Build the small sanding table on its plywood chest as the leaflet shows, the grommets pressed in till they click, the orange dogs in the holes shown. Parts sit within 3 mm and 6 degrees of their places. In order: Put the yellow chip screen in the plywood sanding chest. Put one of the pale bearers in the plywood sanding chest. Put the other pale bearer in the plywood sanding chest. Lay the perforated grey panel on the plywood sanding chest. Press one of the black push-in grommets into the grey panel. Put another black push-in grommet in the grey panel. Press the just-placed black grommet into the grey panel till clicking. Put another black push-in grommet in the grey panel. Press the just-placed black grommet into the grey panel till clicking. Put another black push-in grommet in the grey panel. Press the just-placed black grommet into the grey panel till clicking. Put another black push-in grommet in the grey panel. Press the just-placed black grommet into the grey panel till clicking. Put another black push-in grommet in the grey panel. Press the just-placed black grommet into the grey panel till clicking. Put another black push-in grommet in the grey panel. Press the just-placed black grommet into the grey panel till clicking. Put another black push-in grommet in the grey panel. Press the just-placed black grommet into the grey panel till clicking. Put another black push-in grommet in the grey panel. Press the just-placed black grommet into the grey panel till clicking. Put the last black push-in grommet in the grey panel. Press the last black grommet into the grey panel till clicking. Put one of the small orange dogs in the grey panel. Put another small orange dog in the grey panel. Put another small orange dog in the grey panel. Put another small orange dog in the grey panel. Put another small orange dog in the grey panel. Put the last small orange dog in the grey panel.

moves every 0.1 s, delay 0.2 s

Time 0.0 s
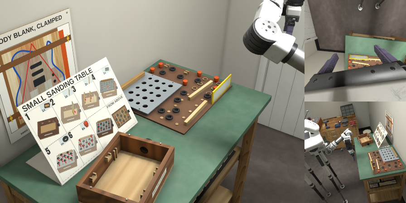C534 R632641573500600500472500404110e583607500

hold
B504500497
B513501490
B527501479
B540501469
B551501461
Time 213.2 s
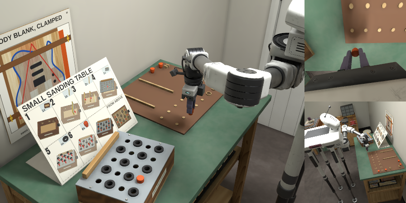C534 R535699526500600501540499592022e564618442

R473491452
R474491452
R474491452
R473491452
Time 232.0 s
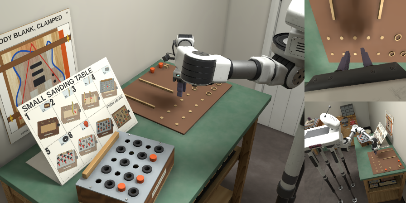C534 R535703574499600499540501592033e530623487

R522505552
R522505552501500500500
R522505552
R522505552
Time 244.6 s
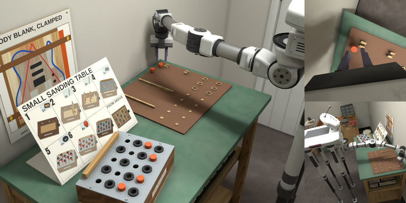C534 R512711656500600500600500496033e546644572

hold
hold
R499506500
R498512500501500500500
R498515500
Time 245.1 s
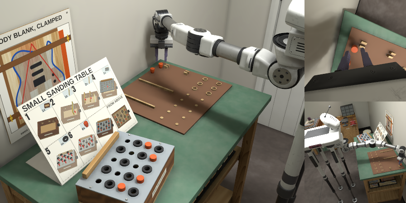C534 R511712656499600500600501496033e546645572

R499514500
R500508501
R500503500
hold
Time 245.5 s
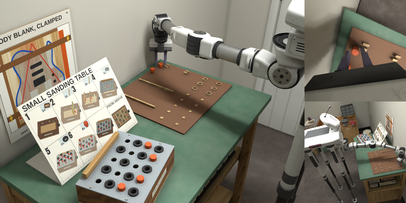C534 R511717656500600501600501496033e546647572

R500500500500500500467
R500500500
hold
hold
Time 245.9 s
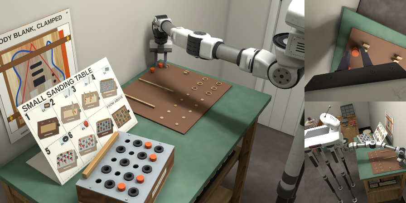C534 R511717656500600501600501496031e546648572

hold
hold
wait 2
R500493500
R500486499
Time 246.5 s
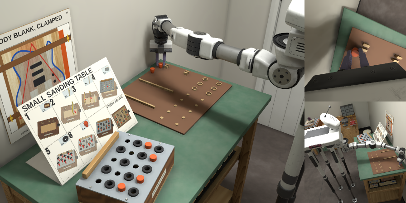C534 R511717656499600501600501496022e546648572

R498480492
R496479483500499500500
R493483468500497500500
R491487456500495500500
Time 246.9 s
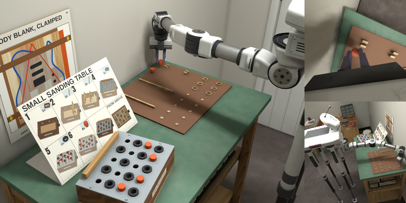C534 R510709651499600501600501497022e541643567

R489490448500494499500
R489491446500495499500
R489493445499495499500
R489493445499494499500
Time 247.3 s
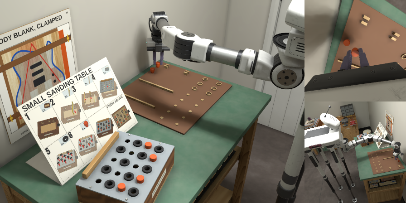C534 R506705631499600502600501504022e529637543

R488493445499494500500
R488493445500495500500
R488493446500495499500
R488493446499494499500
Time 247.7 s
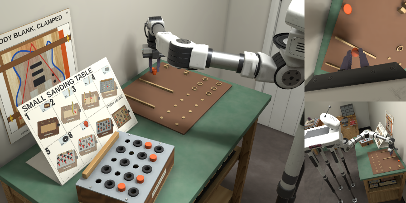C534 R502702608499600502599501512022e525633520

R488493446499494500500
R488493445500495500500
R488493445500495499500
R487493446499495499500
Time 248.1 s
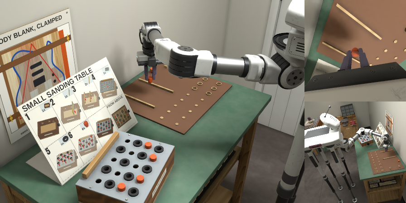C534 R497699585499600501598501520022e526630499

R487493447499495500500
R486493446500494500500
R486493446500494500500
R486493446499495500500
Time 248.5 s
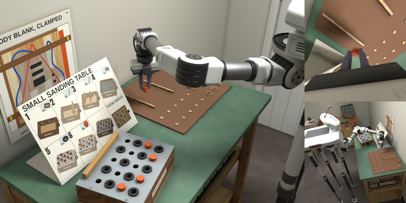C534 R491696562499600501596500528022e531627480

R486492447499495500500
R485492447500494500500
R485493447500494500500
R485493447500495499500
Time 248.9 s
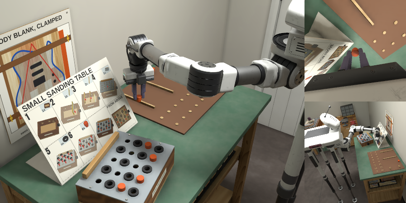C534 R485693539499600501593500536022e539626466

R485493447500495499500
R485493446500495500500
R486493447499495500500
R486494447499494500500
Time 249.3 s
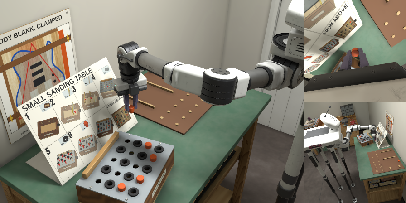C534 R479690516500600501590500543022e547625455

R485495447500494500500
R485497446500495500500
R485498446500495500500
R485499447499494500500
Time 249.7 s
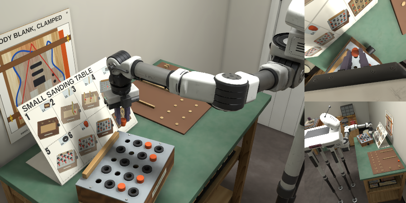C534 R473687493500600501587499550022e553625449

R485500447499494500500
R486500446499495500500
R486501446500495501500
R485501447500495501500
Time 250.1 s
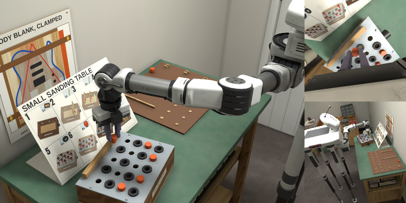C534 R466687469500600501582499557022e554627447

R485504449500494500500
R487507453500495500500
R490512464499496500500
R493516476
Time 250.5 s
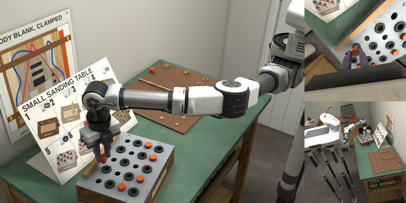C534 R460689445500600502577499564022e551631450

R496513489
R498508496
R499503500
R500501501
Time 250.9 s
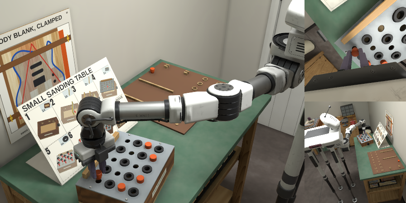C534 R459694441500600500576500565022e549634452

hold
R500500500
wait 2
R499503500
R499506499
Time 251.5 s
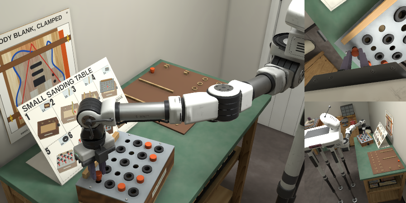C534 R459694441500600500576500565022e549634451

R499508498
R500508499
R500508500
R500507500
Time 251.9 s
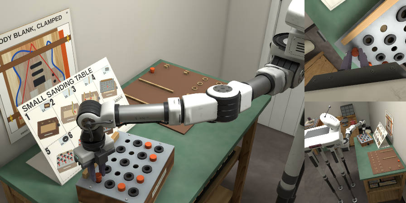C534 R458697440500600500576500565022e548636452

R500505500
hold
hold
R500501500500499500510
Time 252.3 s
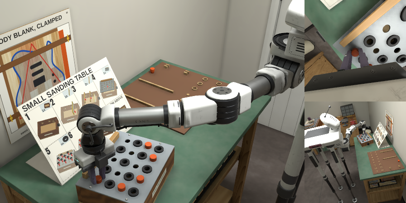C534 R458699440500600500576500565022e548637452

R500501500500499500506
R500501500500500500500
hold
hold
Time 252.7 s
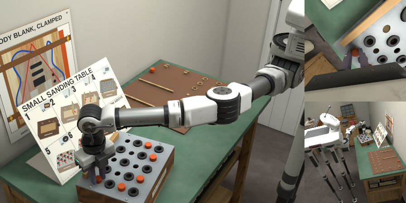C534 R458699440499600501576500565022e548637451

hold
hold
hold
R500493500
R500486501500500500505
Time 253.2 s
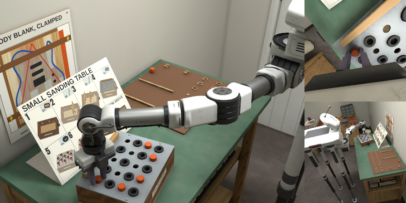C534 R458699440500600500576500565028e548637451

R502481505500502500500
R504482512500505500500
R507488524500509500500
R511495536500513500500
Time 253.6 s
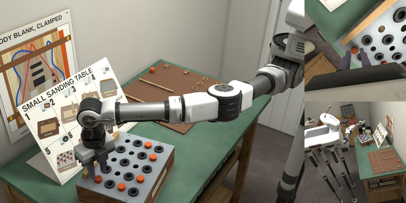C534 R459692443499600500578500562033e550633451

R513498544500517500500
R514499547500519500500
R515500549500519500500
R515501550501519500500
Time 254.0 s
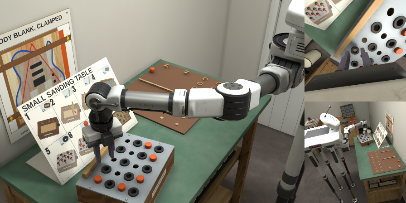C534 R464691460499600500591501542033e554630447

R515500550501519499500
R515500550500519499500
R515500550500519500500e495502504
R515501550501519500500
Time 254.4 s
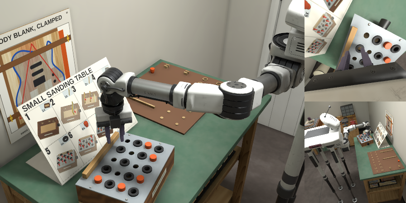C534 R472691485500600500599500512033e554628447

R515502550501518500500
R515504550500518500500
R515505550500519500500
R515506549500519500500
